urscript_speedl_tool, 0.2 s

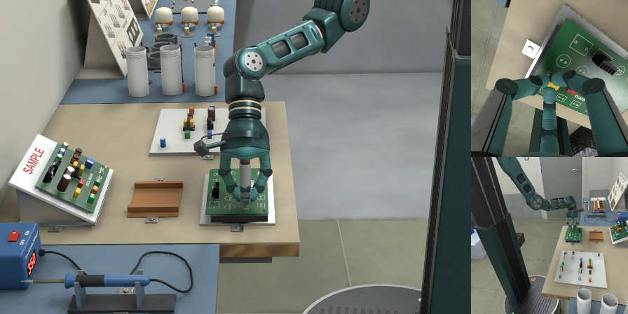R 4 711 1313, -1 100 -1, 2 1 100, 5, tips 0 -9 152, 11 6 152, -10 6 152. Base. Camera 749, -1 43 90, 100 2 0

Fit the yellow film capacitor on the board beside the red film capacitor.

speedl(in_tool([-0.002, 0.001, 0.015, 0.02, 0.02, 0.00]), a=5)
rq_move(255)
set_thumb([0.000, 0.000, 0.000])
set_index([0.000, 0.000, 0.000])
set_middle([0.000, 0.000, 0.000])
set_base([0.000, 0.000, 0.00])
